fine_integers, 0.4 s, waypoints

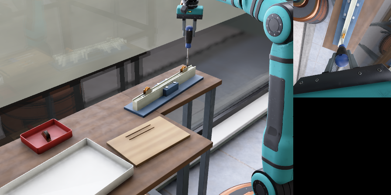R 679 -116 234, 0 -1 -100, 73 69 0, 31. Camera -470 968 817, 70 -51 -50, -60 -80 -1
67854,-11585,23376,12420,28828,-69,3108

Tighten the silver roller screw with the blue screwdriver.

67933,-11145,23376,-3613,31221,15,2160
